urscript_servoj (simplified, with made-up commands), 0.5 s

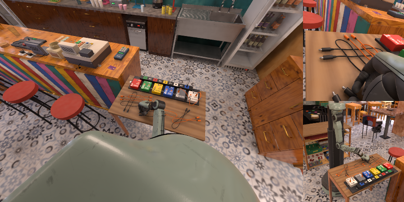R joints -34 3 102 35 -82 -27, 362 370 -1, -31 12 -94, 35 94 0, 3, tips 22 39 128, 24 69 130, 8 52 89, -13 48 79. Torso joints 669. Base. Head 38 57. Camera 86 43 817, 44 34 -83, 61 -79 0
servoj([-0.5953, 0.0447, 1.7830, 0.6052, -1.4355, -0.4675])
rq_move(249)
set_thumb([0.022, 0.039, 0.128])
set_index([0.024, 0.069, 0.130])
set_middle([0.008, 0.052, 0.089])
set_ring([-0.013, 0.048, 0.079])
set_torso([0.669])
set_base([0.000, 0.000, 0.0000])
set_head([0.6551, 0.9881])

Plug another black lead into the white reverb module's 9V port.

rq_move(255)
set_thumb([0.023, 0.048, 0.126])
set_index([0.026, 0.061, 0.127])
set_middle([0.008, 0.052, 0.081])
set_ring([-0.013, 0.048, 0.073])
set_base([0.000, 0.000, 0.0005])
set_head([0.6526, 0.9881])
